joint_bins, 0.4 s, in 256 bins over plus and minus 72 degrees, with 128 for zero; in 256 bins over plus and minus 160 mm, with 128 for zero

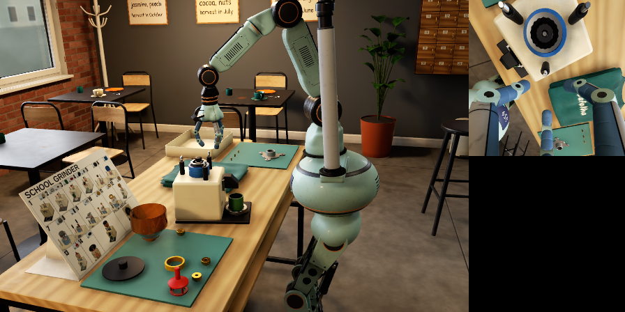R joints -24 12 116 -2 49 72, 375 164 256, -1 0 -100, 69 -73 -1, 60, tips 0 -38 147, 32 19 147, -33 19 146. Torso joints 313. Base. Camera -187 1616 738, 29 -90 -33, -95 -30 -3

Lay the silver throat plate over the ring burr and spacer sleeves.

149 118 140 130 126 103 111 128 128 128 128 128 128 128 128 128 128 128 128 128
